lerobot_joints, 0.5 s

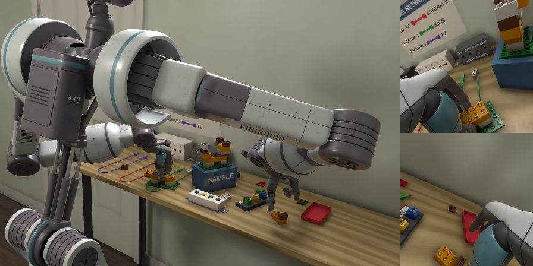R joints 79 71 -98 122 19 -67 96, 579 -370 861, 6 -5 -100, 92 -38 8, 68, tips 22 -1 153, 21 121 154, 8 54 93. L joints 24 35 -38 126 0 -87 65, 539 147 829, 6 -6 -100, -95 -30 -4, 29, tips 22 -34 153, 31 -83 154, 6 -82 153. Torso joints 529. Base. Camera -745 -894 1547, 79 53 -31, 57 -82 5
{"right_j1.pos": 79.4, "right_j2.pos": 71.5, "right_j3.pos": -97.6, "right_j4.pos": 122.4, "right_j5.pos": 19.0, "right_j6.pos": -67.5, "right_j7.pos": 96.4, "right_grip.pos": 57, "right_thumb_x.pos": 21.6, "right_thumb_y.pos": -1.1, "right_thumb_z.pos": 153.1, "right_index_x.pos": 21.3, "right_index_y.pos": 120.9, "right_index_z.pos": 154.5, "right_middle_x.pos": 8.5, "right_middle_y.pos": 54.3, "right_middle_z.pos": 93.3, "left_j1.pos": 23.8, "left_j2.pos": 34.8, "left_j3.pos": -37.6, "left_j4.pos": 126.2, "left_j5.pos": -0.4, "left_j6.pos": -87.2, "left_j7.pos": 64.9, "left_grip.pos": 24, "left_thumb_x.pos": 22.1, "left_thumb_y.pos": -33.5, "left_thumb_z.pos": 152.5, "left_index_x.pos": 30.7, "left_index_y.pos": -82.7, "left_index_z.pos": 154.3, "left_middle_x.pos": 6.3, "left_middle_y.pos": -82.1, "left_middle_z.pos": 153.4, "t1.pos": 528.7, "forward.pos": 0.0, "left.pos": 0.0, "turn_left.pos": 0.0}

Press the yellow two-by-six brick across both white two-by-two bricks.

{"right_j1.pos": 78.7, "right_j2.pos": 68.7, "right_j3.pos": -98.2, "right_j4.pos": 115.0, "right_j5.pos": 4.5, "right_j6.pos": -56.6, "right_j7.pos": 95.7, "right_grip.pos": 33, "right_thumb_x.pos": 22.7, "right_thumb_y.pos": 20.0, "right_thumb_z.pos": 139.9, "right_index_x.pos": 21.5, "right_index_y.pos": 100.6, "right_index_z.pos": 149.4, "right_middle_x.pos": 8.4, "right_middle_y.pos": 54.2, "right_middle_z.pos": 93.9, "left_j1.pos": 24.0, "left_j2.pos": 35.1, "left_j3.pos": -37.2, "left_j4.pos": 127.3, "left_j5.pos": 0.4, "left_j6.pos": -88.5, "left_j7.pos": 64.5, "left_grip.pos": 31, "left_thumb_x.pos": 22.2, "left_thumb_y.pos": -30.4, "left_thumb_z.pos": 152.5, "left_index_x.pos": 30.2, "left_index_y.pos": -88.0, "left_index_z.pos": 154.4, "left_middle_x.pos": 6.2, "left_middle_y.pos": -87.2, "left_middle_z.pos": 153.5, "t1.pos": 530.3, "forward.pos": 0.1, "left.pos": 0.1, "turn_left.pos": 0.0}
